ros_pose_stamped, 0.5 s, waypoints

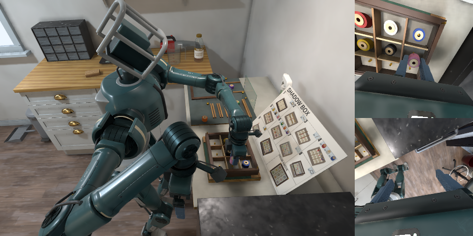R 299 -380 309, 0 1 -100, 0 -100 -1, 110. L 463 -78 87, 0 0 -100, 20 -98 0, 29. Base. Camera 355 -660 834, -16 73 -67, 98 17 -5
right_pose: {position: {x: 0.2985, y: -0.3800, z: 0.3094}, orientation: {x: -1.000, y: -0.001, z: -0.001, w: 0.003}}
right_gripper: {position: 0.1100}
left_pose: {position: {x: 0.4633, y: -0.0780, z: 0.0872}, orientation: {x: 0.995, y: 0.098, z: 0.000, w: 0.002}}
left_gripper: {position: 0.0294}
base: {forward: 0.0000, left: 0.0000, turn_left: 0.000}

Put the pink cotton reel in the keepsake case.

left_pose: {position: {x: 0.4640, y: -0.0768, z: 0.0611}, orientation: {x: 0.995, y: 0.098, z: 0.000, w: 0.002}}
left_gripper: {position: 0.0000}
base: {forward: -0.0002, left: 0.0001, turn_left: 0.000}
